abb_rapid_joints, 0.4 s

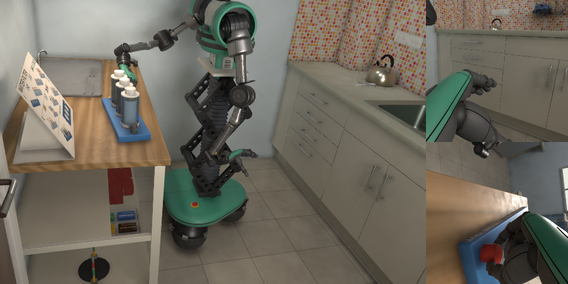R joints 44 24 -56 83 84 -63 -102, 465 38 895, 40 32 -86, -62 79 0, 12, tips 13 29 123, 15 68 125, 7 45 63, -10 43 56, -22 42 50. L joints -9 28 -38 46 55 -104 -130, -112 349 652, -77 31 -55, 60 64 -48, 96, tips 15 12 123, 21 -106 124, 4 -106 125, -13 -107 122, -28 -104 102. Torso joints 350. Base. Camera 611 1662 1532, -32 -82 -47, -95 30 12
T_ROB_R: MoveAbsJ [43.8,23.6,-56.4,83.2,84.0,-63.3,-101.8], vmax, fine, tool0;
T_ROB_R: g_MoveTo 12.3;
T_ROB_R: Set_thumb [13.4,28.9,123.1];
T_ROB_R: Set_index [15.0,68.0,124.6];
T_ROB_R: Set_middle [6.5,44.5,62.9];
T_ROB_R: Set_ring [-9.9,43.1,56.0];
T_ROB_R: Set_little [-21.9,41.8,50.4];
T_ROB_L: MoveAbsJ [-9.0,28.5,-38.4,46.2,55.1,-104.1,-129.7], vmax, fine, tool0;
T_ROB_L: g_MoveTo 96.0;
T_ROB_L: Set_thumb [15.1,12.0,123.1];
T_ROB_L: Set_index [21.1,-105.7,124.2];
T_ROB_L: Set_middle [4.0,-106.2,125.3];
T_ROB_L: Set_ring [-12.5,-106.9,121.5];
T_ROB_L: Set_little [-28.1,-104.4,102.2];
Set_torso [350.2];
Set_base [0.0,0.0,0.0];

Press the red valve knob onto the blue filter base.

T_ROB_R: MoveAbsJ [43.2,22.2,-56.9,80.3,84.1,-62.7,-104.2], vmax, fine, tool0;
T_ROB_R: g_MoveTo 0.0;
T_ROB_R: Set_thumb [21.0,73.2,98.9];
T_ROB_R: Set_index [25.0,18.6,96.2];
T_ROB_R: Set_middle [6.5,44.6,63.0];
T_ROB_R: Set_ring [-10.1,42.6,55.8];
T_ROB_R: Set_little [-21.5,41.8,50.3];
T_ROB_L: MoveAbsJ [-8.7,28.4,-38.5,45.8,55.1,-104.2,-130.0], vmax, fine, tool0;
Set_base [0.0,-0.1,0.0];
